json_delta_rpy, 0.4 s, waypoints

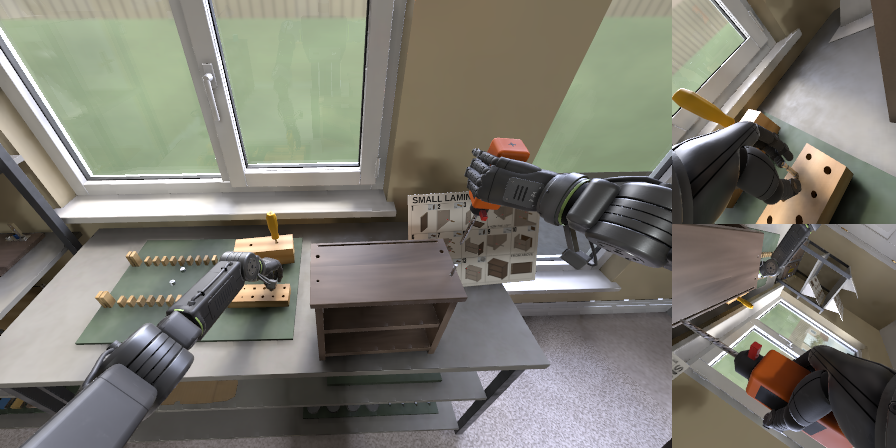R 539 -263 1241, 97 -17 -19, 17 98 -1, 24, tips 11 12 106, 18 54 106, 3 44 100, -10 44 97, -26 66 93. L 677 161 803, 0 0 -100, -94 35 0, 22, tips 13 -22 105, 20 -57 105, 5 -57 106, -8 -34 56, -18 -33 50. Base. Head -2 40. Camera 140 -4 1480, 76 -3 -64, -3 -100 0

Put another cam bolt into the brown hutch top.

{"right": {"position": {"x": -0.6, "y": -0.2, "z": 0.1}, "rotation": {"roll": 0.0, "pitch": 0.1, "yaw": 0.0}, "grip": 0.11, "thumb": {"thumb_x": -2.2, "thumb_y": 18.9, "thumb_z": -1.5}, "index": {"index_x": -0.7, "index_y": -16.1, "index_z": -4.9}, "middle": {"middle_x": 0.7, "middle_y": -10.0, "middle_z": -6.3}, "ring": {"ring_x": 0.9, "ring_y": -8.4, "ring_z": -4.6}, "little": {"little_x": 0.2, "little_y": -0.2, "little_z": -0.1}}, "left": {"position": {"x": 0.0, "y": 0.3, "z": -1.5}, "rotation": {"roll": 0.5, "pitch": -0.1, "yaw": 0.6}, "grip": 0.26, "thumb": {"thumb_x": 0.5, "thumb_y": -0.6, "thumb_z": 0.0}, "index": {"index_x": -0.4, "index_y": 0.6, "index_z": -0.1}, "middle": {"middle_x": 0.0, "middle_y": 0.8, "middle_z": 0.0}, "ring": {"ring_x": -0.3, "ring_y": -0.4, "ring_z": 0.6}, "little": {"little_x": 0.3, "little_y": 0.1, "little_z": 0.3}}, "base": {"forward": -0.2, "left": -0.4, "turn_left": 0.0}, "head": {"pan": -0.2, "tilt": 0.0}}
